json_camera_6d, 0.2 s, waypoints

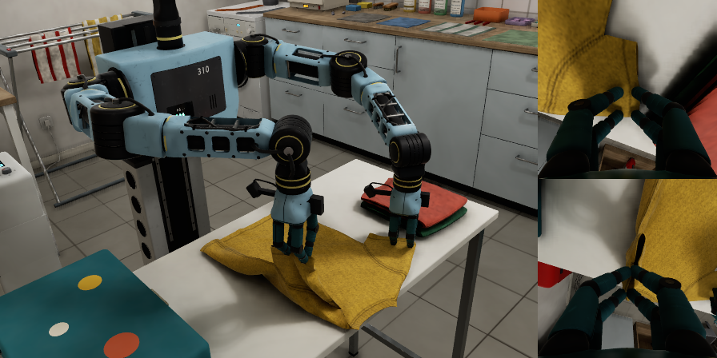R 51 131 911, 7 88 47, 46 -44 77, 0, tips 18 -2 130, 19 10 133, -19 6 133, -19 -9 132. L 306 135 1141, 6 88 46, 35 -45 82, 9, tips 19 13 131, 19 -13 131, -19 -13 131, -19 13 131. Base. Camera 688, -6 -88 -47
{"right": {"position": [0.051, 0.131, 0.911], "rotation": [-0.884, -0.167, 0.437, 0.463, -0.442, 0.768], "gripper": 0.000, "thumb": [0.018, -0.002, 0.130], "index": [0.019, 0.010, 0.133], "middle": [-0.019, 0.006, 0.133], "ring": [-0.019, -0.009, 0.132]}, "left": {"position": [0.306, 0.135, 1.141], "rotation": [-0.936, -0.111, 0.333, 0.346, -0.455, 0.821], "gripper": 0.009, "thumb": [0.019, 0.013, 0.131], "index": [0.019, -0.013, 0.131], "middle": [-0.019, -0.013, 0.131], "ring": [-0.019, 0.013, 0.131]}, "base": [0.000, 0.000, 0.000]}

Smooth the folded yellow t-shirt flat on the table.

{"right": {"position": [0.048, 0.133, 0.906], "rotation": [-0.871, -0.181, 0.456, 0.487, -0.432, 0.759], "gripper": 0.000, "thumb": [0.019, 0.028, 0.108], "index": [0.019, -0.038, 0.090], "middle": [-0.019, -0.041, 0.088], "ring": [-0.019, 0.038, 0.089]}, "left": {"position": [0.307, 0.135, 1.141], "rotation": [-0.936, -0.111, 0.333, 0.346, -0.454, 0.821], "gripper": 0.010, "thumb": [0.019, 0.013, 0.131], "index": [0.019, -0.013, 0.131], "middle": [-0.019, -0.013, 0.131], "ring": [-0.019, 0.013, 0.132]}, "base": [0.000, 0.000, 0.000]}
